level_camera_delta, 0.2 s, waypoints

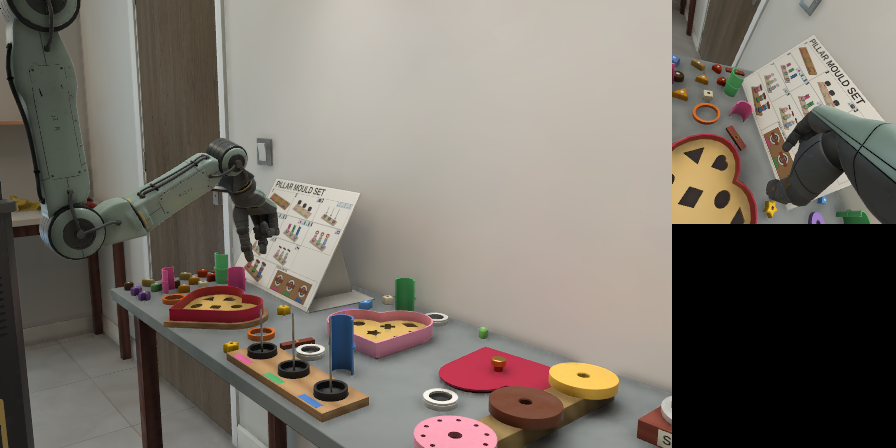R -193 319 1449, 9 100 -2, 32 -1 95, 34, tips 19 20 149, 19 93 150, 8 53 89, -13 49 79. Base. Camera 1262, 0 17 98, 100 1 0

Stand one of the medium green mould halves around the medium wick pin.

R484500534500482497501t500500500i500500500r500500500 B500500500
